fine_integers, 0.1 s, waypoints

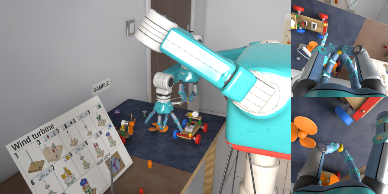R 426 -8 67, 0 1 -100, 5 100 1, 8, tips 0 -10 123, 86 0 116, 0 12 123, -86 0 116. L 296 59 249, 1 -5 -100, -86 51 -3, 8, tips 0 11 123, 11 0 123, 0 -11 124, -11 0 123. Base. Camera -31 1108 689, 41 -84 -37, -90 -43 -1
42551,-817,6656,-803,-31359,-200,799,0,-962,12316,8602,0,11632,0,1177,12297,-8588,0,11645,29552,5872,24906,15500,-27138,675,777,0,1054,12329,1068,0,12332,0,-1063,12375,-1093,0,12310,0,0,0

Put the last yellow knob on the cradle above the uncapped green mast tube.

43348,-7091,12656,-708,-31372,-33,0,0,-439,12019,8015,0,11987,0,374,11895,-8175,0,11885,32186,2701,17906,14485,-27552,1075,0,0,299,11902,333,300,11979,-100,-149,11945,-246,300,11908,1,-8,16
